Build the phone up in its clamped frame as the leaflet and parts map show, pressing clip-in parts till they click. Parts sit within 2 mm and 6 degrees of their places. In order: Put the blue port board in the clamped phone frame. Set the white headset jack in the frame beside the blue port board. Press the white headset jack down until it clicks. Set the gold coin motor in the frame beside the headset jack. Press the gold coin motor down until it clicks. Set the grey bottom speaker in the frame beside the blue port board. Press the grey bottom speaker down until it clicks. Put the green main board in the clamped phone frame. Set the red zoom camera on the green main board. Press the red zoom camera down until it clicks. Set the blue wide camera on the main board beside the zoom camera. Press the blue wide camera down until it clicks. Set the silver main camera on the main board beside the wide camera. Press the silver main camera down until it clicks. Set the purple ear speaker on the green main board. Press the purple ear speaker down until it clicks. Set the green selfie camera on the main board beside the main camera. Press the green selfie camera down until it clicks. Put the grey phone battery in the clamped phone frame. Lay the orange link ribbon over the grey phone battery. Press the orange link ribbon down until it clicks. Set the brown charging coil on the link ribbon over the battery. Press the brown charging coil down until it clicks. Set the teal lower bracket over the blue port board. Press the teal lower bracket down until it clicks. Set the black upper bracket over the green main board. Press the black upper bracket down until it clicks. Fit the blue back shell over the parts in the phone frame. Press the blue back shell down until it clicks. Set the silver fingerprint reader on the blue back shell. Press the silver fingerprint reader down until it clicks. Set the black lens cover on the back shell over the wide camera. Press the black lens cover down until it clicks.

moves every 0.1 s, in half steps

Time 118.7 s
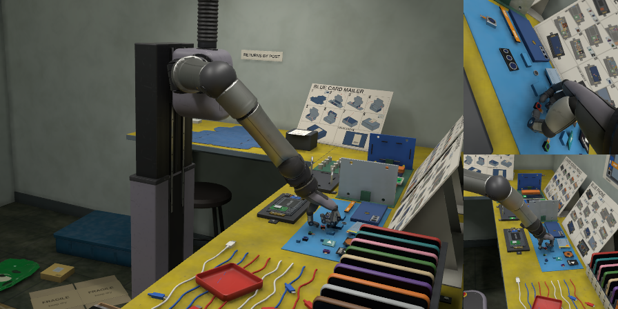C514 R565628565500600500600500493009t514524591i515555591m505537562r492534555e492530554

hold
Rt500505500i500495500
hold
hold
Ri500495500
Ri500495500
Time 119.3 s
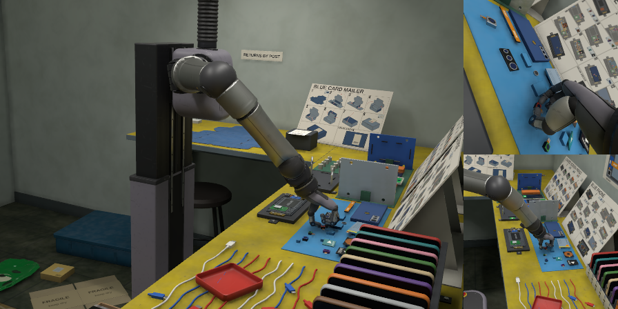C514 R565628565500600500600500493002t514528591i515550592m505537562r492534555e492530554

Rt500497500i501495500
Rt500499499i500499499
Rt501501498i501499498m500500498r500500498
Ri500500498m500500497
Rt501505499i501497499r500500497
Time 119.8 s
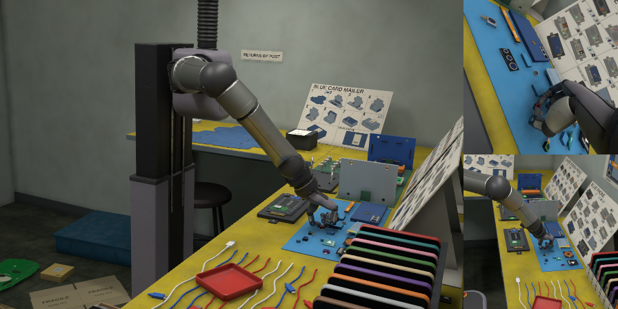C514 R565628565500600500600500493002t515528589i516548591m505537560r492534554e492530554

Ri500497500m500500497
Rt500503500m500500497r500500498
Rt500503499r500500498
Rm500500498
Rr500501498
R498492501
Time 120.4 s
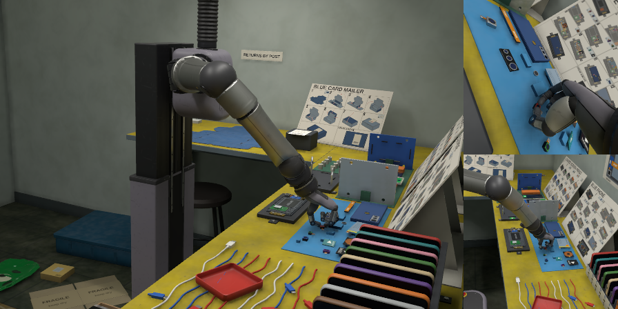C514 R565628565500600500600500493001t515528590i515548592m505537556r492534551e492530554

R499482503
R497468504500506500500
R496460509500516500500e482478496
R488466520500538500500
R480478531500562500500
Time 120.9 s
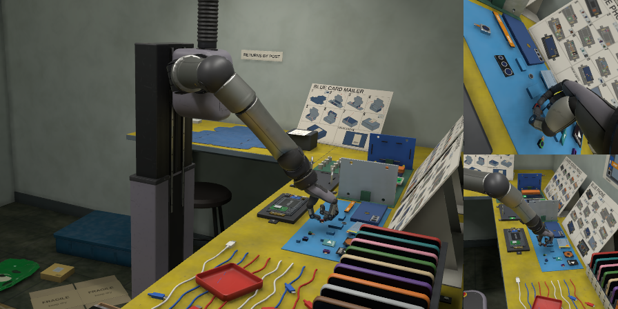C514 R564623566500600500599500485001t515528590i515548592m505537556r492535550e490527553

R472488542500586500500
R467494549500602500500
R466494552498612501500
R464496553497616499500i501496498e565534525
R462496553497616499500e568538530
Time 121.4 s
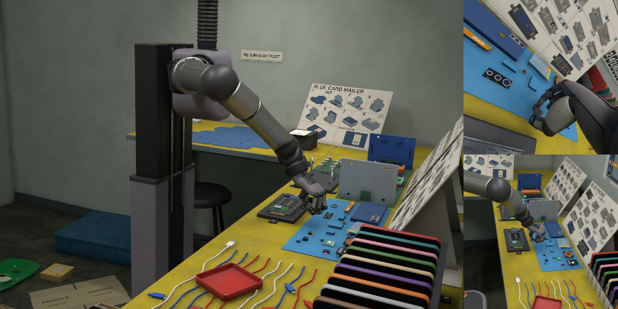C514 R558621575500600501567501426001t515528590i515547592m505537556r492535550e495532555

R460498553498616501500
R460498553498616501500
R461498554498616501500
R464498553498612501500
R467500549498604501500
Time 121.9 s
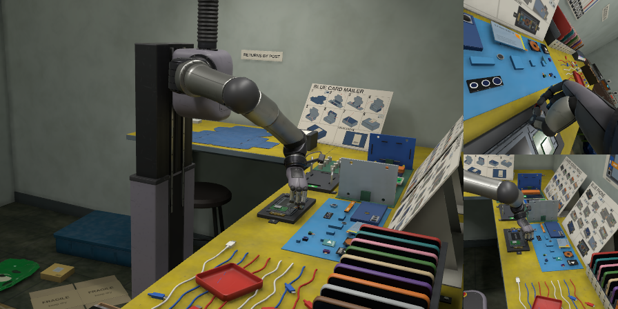C514 R551621586501600501492501400001t515528590i516547592m505537556r492535550e507541562

R473504539499582503500e533520528
R481506528499556503500e525512523
R489506517498532501500
R496506509
hold
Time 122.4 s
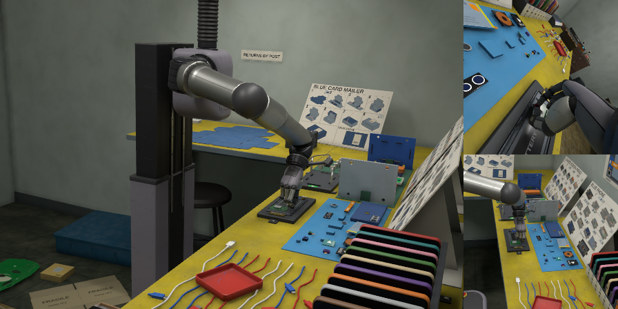C514 R547623591500600500454500411001t515528590i516547592m505537556r492535550e512544566

hold
hold
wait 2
R499500503496504488500
R496502502492508477500
R495504503492508477500
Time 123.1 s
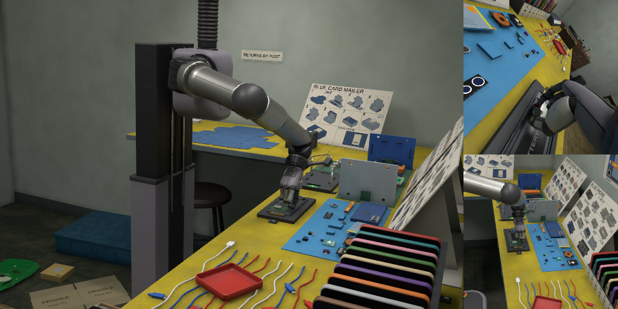C514 R547623591503600499452500412001t515528590i516547592m505537556r492535550e512544566

R496504502496506484500
R499502503498502492500
Rt500502499i500497498
R499500503t500501500i500499500
Rt500499500i500501500
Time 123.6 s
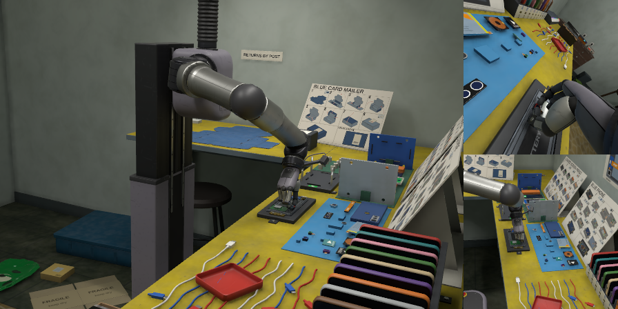C514 R547624591512599496450503413001t515528590i515547592m505537556r492535550e511544565

Rt500498500i500502500
Rt500496500i500504500
Rt500498500i500505500m500500501r500500501
Rm500500503r500499503
Rt500501500i499502499m500500505r500499504
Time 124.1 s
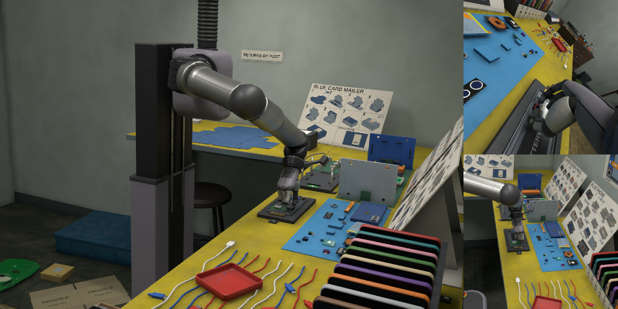C514 R547624591512599496450503413006t515525590i515552592m505537556r492535550e511544565

Rr500499504
R501496502m500500503
R501494502m500500502r500500502
R501492502
R499490503t500504500i500496500
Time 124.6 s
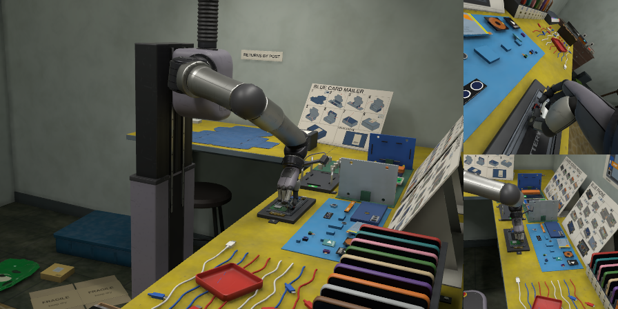C514 R547623591512599496450503413006t515526590i515553591m505536562r492534555e511544565

R498488505503500510500i501495500
R497486511505500518500t500504500
R498488513506500520500t500503500i501495500
R498490510507500517500i500495500e514488510
R499494507504500512500t500503500i500495500e514486510
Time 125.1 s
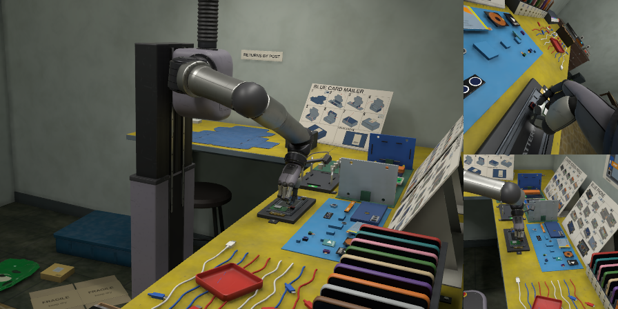C514 R546621593503600499450501413000t515531591i516546592m505536562r492534555e512543566

Rt500503500i500496500
Rt500504500
Rt500504500
Rt500500499i500499499
Rt500502498i501496498m500500499r500500499
Rm500500498r500500498
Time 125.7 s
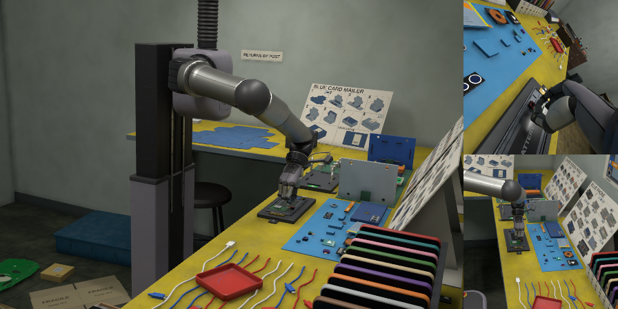C514 R546621593500600500450500413000t514533590i516543592m505536562r492534555e514541567

Rm500500497r500500497
Rm500500497
Rr500500498
R500500500m500500498r500501498
R502504499
R504506498
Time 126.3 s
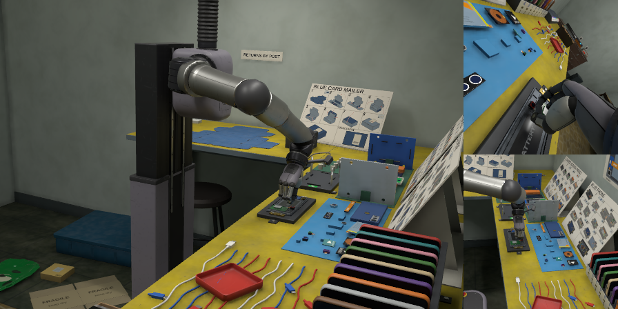C514 R546621593500600500450500413000t514533590i516542592m506537558r492535551e514541567

R503508501
R503508501i500498498
R501508502
R501512502
R499514503
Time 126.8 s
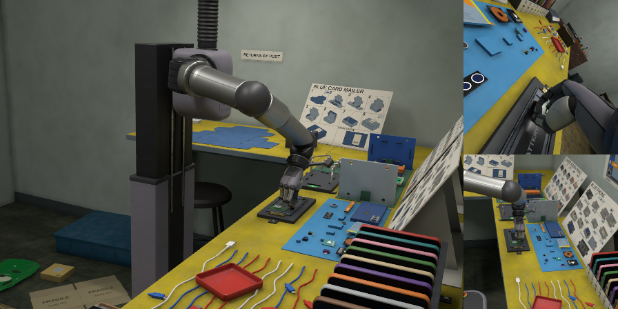C514 R547623592500600500450500413000t514533590i516542591m506537557r492535551e514542568

R498518501
R498520501t501503499
R499522503i501497499m500501498r500500499
R499524503t501504499i501496499r500501498
R501526502m500500498
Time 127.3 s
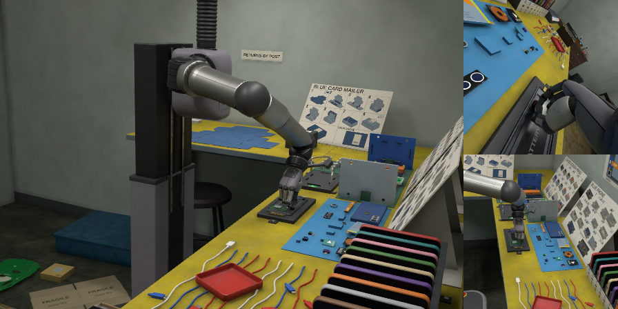C514 R547624592501600499450500414000t515534589i517542589m506537556r492535550e514543568

Ri500496500m500500498
R503524501
Rr500500499
R501524502
hold
R501522502
R501516502t500500501i499500502m500500502r500499502
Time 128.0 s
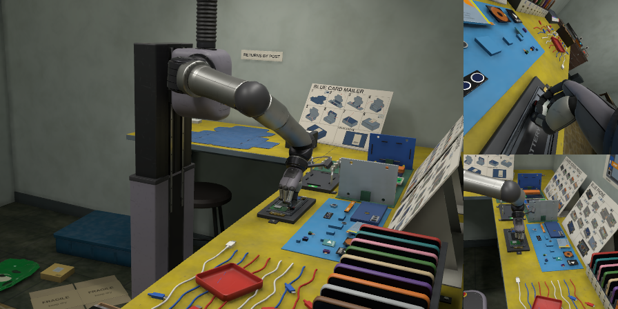C514 R547624592501600499450499413000t515534588i517542589m506537554r492536548e514543568

R501506502t500494502i498508503m500500505r500499504
R501492502t500490502i498513503m500498505r500498507
R500480500t500489502i498515503m500500502
R500476487i498515503m500500502
R499482469500498500500i499507501m500501504
